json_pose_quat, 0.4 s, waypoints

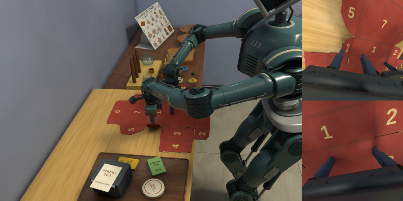R 446 -148 15, 1 0 -100, -8 -100 0, 110. L 534 24 83, 5 -26 -96, -10 -96 25, 50. Base. Camera 403 1023 878, 11 -81 -57, -99 -6 -10
{"right": {"position": [0.446, -0.148, 0.015], "rotation": [0.000, 0.999, -0.042, 0.007], "gripper": 0.110}, "left": {"position": [0.534, 0.024, 0.083], "rotation": [0.129, 0.990, -0.047, 0.030], "gripper": 0.050}, "base": [0.000, 0.000, 0.000]}

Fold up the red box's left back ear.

{"right": {"position": [0.446, -0.148, 0.005], "rotation": [-0.005, 0.999, -0.040, 0.007]}, "left": {"position": [0.539, 0.070, 0.065], "rotation": [0.231, 0.972, -0.039, 0.026], "gripper": 0.036}, "base": [-0.001, 0.000, 0.000]}
